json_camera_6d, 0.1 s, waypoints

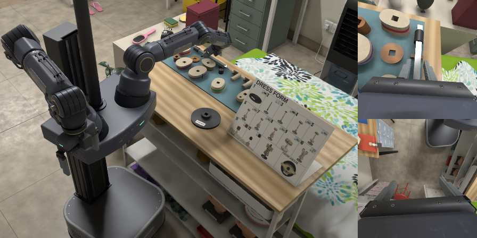R -292 118 1166, -3 73 68, 56 -55 62, 110. L 167 -388 2312, -37 18 91, 74 -53 40, 32. Base. Camera 1320, 3 -73 -68
{"right": {"position": [-0.292, 0.118, 1.166], "rotation": [-0.826, -0.400, 0.397, 0.563, -0.551, 0.616], "gripper": 0.110}, "left": {"position": [0.167, -0.388, 2.312], "rotation": [-0.558, -0.827, -0.061, 0.744, -0.532, 0.405], "gripper": 0.032}, "base": [0.000, 0.000, 0.000]}

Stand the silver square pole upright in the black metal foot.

{"right": {"position": [-0.292, 0.118, 1.166], "rotation": [-0.826, -0.400, 0.397, 0.563, -0.552, 0.616], "gripper": 0.110}, "left": {"position": [0.167, -0.382, 2.317], "rotation": [-0.564, -0.824, -0.053, 0.743, -0.534, 0.402], "gripper": 0.032}, "base": [0.000, 0.000, -0.001]}
